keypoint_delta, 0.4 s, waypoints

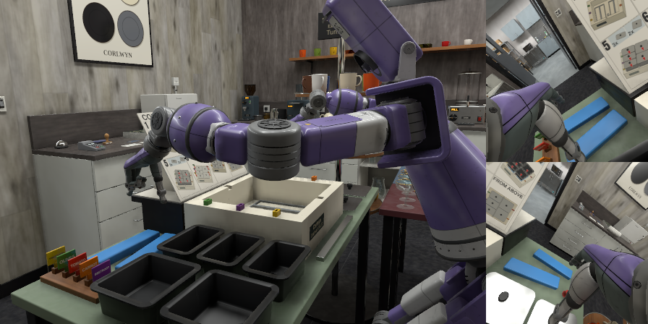R 204 221 1492, -3 100 2, -83 -4 56, 72, tips 15 -12 123, 15 106 124, 6 44 74, -10 40 66. L -256 251 862, -3 100 2, 87 4 -49, 72, tips 15 12 123, 15 -106 124, 6 -43 74, -10 -40 66. Base. Camera 426, 0 19 98, 100 2 0

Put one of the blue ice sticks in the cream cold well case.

R469527517486500511515501491t500513501i500489502m500500500r500500500 L481527511485499507516501490t500487501i500511502m500500500r500500500 B500500500
